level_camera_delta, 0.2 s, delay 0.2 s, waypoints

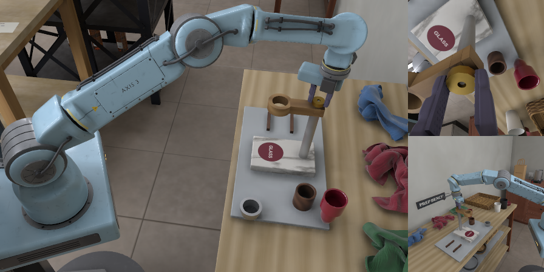R 301 633 713, 0 100 0, 88 0 -47, 29. Base. Camera 890, 0 73 68, 100 1 0

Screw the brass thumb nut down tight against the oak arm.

R500499499500501500514 B500500500
